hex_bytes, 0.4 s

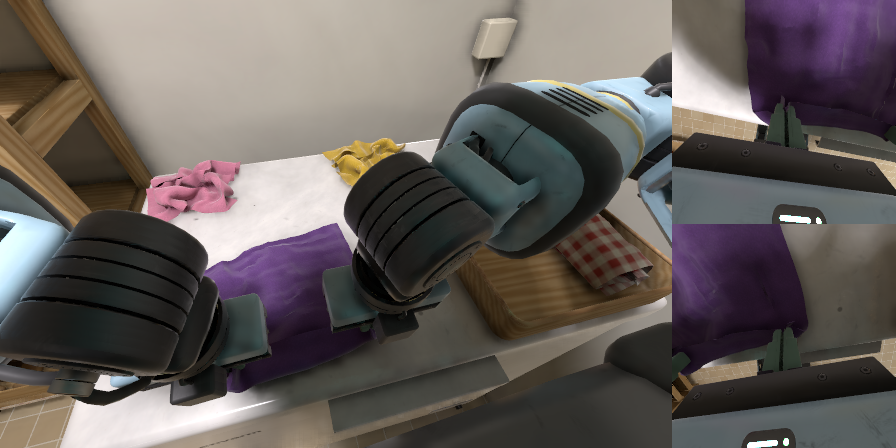R 42 339 142, -4 99 11, 97 1 25, 2. L -121 342 95, -3 99 12, 97 0 25, 2. Base. Camera 389, 0 74 67, 100 0 0

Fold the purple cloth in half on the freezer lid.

8507FF7E57ED7E87D3FC582F8067E28107D57D7FBC800800800
